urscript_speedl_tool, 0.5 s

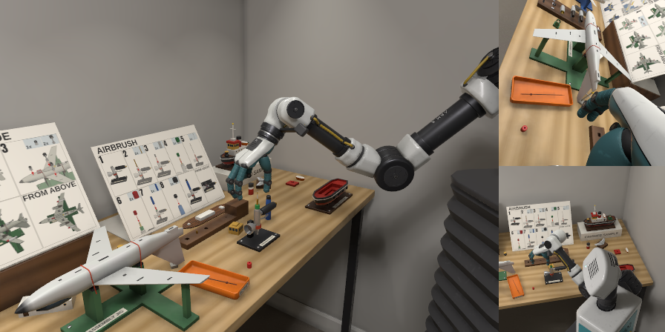R 8 352 874, 0 100 0, -86 0 -51, 73, tips 15 4 124, 24 89 125, 6 94 125, -10 41 65, -22 39 59. Base. Camera 538, 0 31 95, 100 0 0

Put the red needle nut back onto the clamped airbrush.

speedl(in_tool([0.093, 0.068, 0.131, -0.01, -0.01, 0.35]), a=5)
rq_move(176)
set_thumb([0.001, 0.039, 0.000])
set_index([0.000, -0.043, 0.000])
set_middle([0.000, -0.039, 0.000])
set_ring([0.000, 0.000, 0.000])
set_little([0.000, 0.000, 0.000])
set_base([0.000, 0.000, 0.000])
